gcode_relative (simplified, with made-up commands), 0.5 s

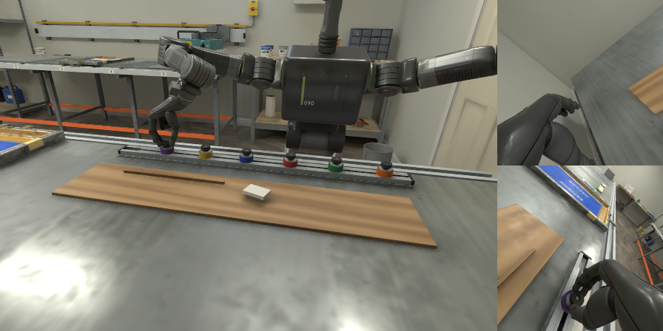R 473 -436 46, 1 0 -100, -2 -100 0, 18, tips 14 29 124, 24 62 125, 6 62 125, -10 40 59, -21 40 53. L 505 382 333, 0 0 -100, -100 0 0, 96, tips 15 12 123, 21 -106 124, 4 -106 125, -13 -107 122, -28 -104 102. Base. Camera 1186 -51 337, -89 -17 -42, -20 98 2

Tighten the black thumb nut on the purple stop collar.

T1 G91 G1 X0.7 Y-1.1 Z-0.7 A0.1 B-0.2 C-52.7 S3.3
T1 M100 (ring) -0.9 1.7 -1.4
T1 M100 (little) -0.4 1.2 -2.1
T2 G91 G1 X0.0 Y0.2 Z0.0
